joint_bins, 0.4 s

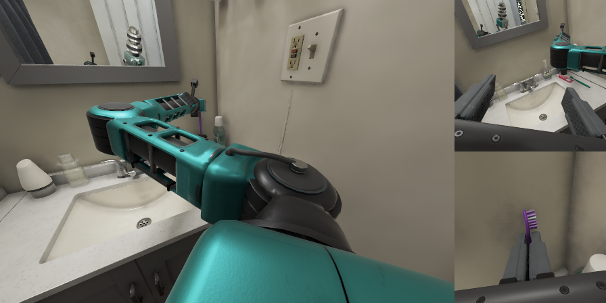R joints 98 7 92 79 123 19 -46, 441 -769 1089, 27 -92 -27, -96 -29 4, 7. L joints 60 34 -24 143 -110 63 5, 334 11 1209, 41 -91 -7, -84 -35 -41, 94. Torso joints 142. Camera 69 -87 1245, 28 -84 -46, -95 -31 0

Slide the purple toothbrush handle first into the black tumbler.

112 126 125 132 149 131 126 0 128 128 128 128 128 128 128 255 128
